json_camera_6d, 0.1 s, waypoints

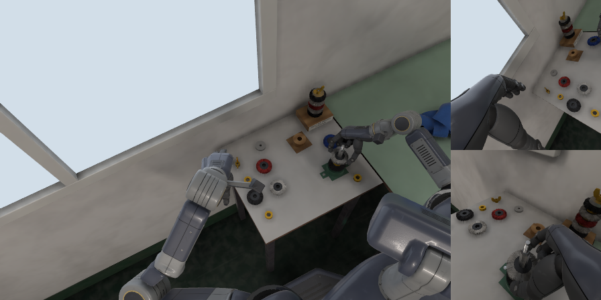R 382 17 1254, -24 75 62, -73 -56 40, 38, tips 15 11 125, 15 82 125, 7 45 62, -10 43 56, -22 41 51. L 6 80 996, 11 47 87, -7 88 -47, 96, tips 15 12 123, 21 -106 124, 4 -106 125, -13 -107 122, -28 -104 102. Base. Camera 1247, -11 -48 -87
{"right": {"position": [0.382, 0.017, 1.254], "rotation": [-0.641, 0.352, -0.682, -0.728, -0.560, 0.395], "gripper": 0.038, "thumb": [0.015, 0.011, 0.125], "index": [0.015, 0.082, 0.125], "middle": [0.007, 0.045, 0.062], "ring": [-0.010, 0.043, 0.056], "little": [-0.022, 0.041, 0.051]}, "left": {"position": [0.006, 0.080, 0.996], "rotation": [0.992, 0.009, -0.125, -0.067, 0.881, -0.469], "gripper": 0.096, "thumb": [0.015, 0.012, 0.123], "index": [0.021, -0.106, 0.124], "middle": [0.004, -0.106, 0.125], "ring": [-0.013, -0.107, 0.122], "little": [-0.028, -0.104, 0.102]}, "base": [0.000, 0.000, 0.000]}

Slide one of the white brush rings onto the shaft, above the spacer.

{"right": {"position": [0.348, 0.002, 1.195], "rotation": [-0.636, 0.352, -0.687, -0.734, -0.552, 0.397], "gripper": 0.046, "thumb": [0.015, 0.004, 0.125], "index": [0.015, 0.088, 0.125], "middle": [0.007, 0.044, 0.066], "ring": [-0.010, 0.041, 0.060], "little": [-0.022, 0.040, 0.053]}, "left": {"position": [0.006, 0.080, 0.996], "rotation": [0.992, 0.009, -0.125, -0.067, 0.881, -0.469], "gripper": 0.096, "thumb": [0.015, 0.012, 0.123], "index": [0.021, -0.106, 0.124], "middle": [0.004, -0.106, 0.125], "ring": [-0.013, -0.107, 0.122], "little": [-0.028, -0.104, 0.102]}, "base": [0.000, 0.000, 0.000]}
